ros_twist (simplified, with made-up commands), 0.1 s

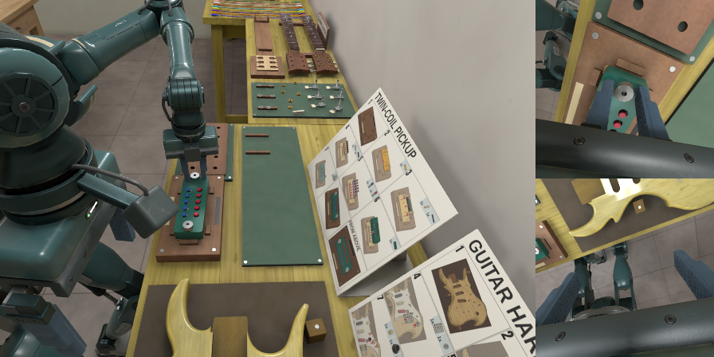R 364 -220 1163, 0 0 -100, 0 -100 0, 110. L 338 198 920, 0 0 -100, 96 29 0, 27. Base. Camera 525 -386 1471, -2 73 -68, 100 7 5

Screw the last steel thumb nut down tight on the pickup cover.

right_twist: {linear: {x: 0.000, y: 0.000, z: 0.000}, angular: {x: 0.00, y: 0.00, z: 0.00}}
right_gripper: {position: 0.110}
left_twist: {linear: {x: 0.000, y: 0.000, z: 0.000}, angular: {x: 0.00, y: 0.02, z: 2.12}}
left_gripper: {position: 0.027}
cmd_vel: {linear: {x: 0.000, y: 0.000}, angular: {z: 0.00}}
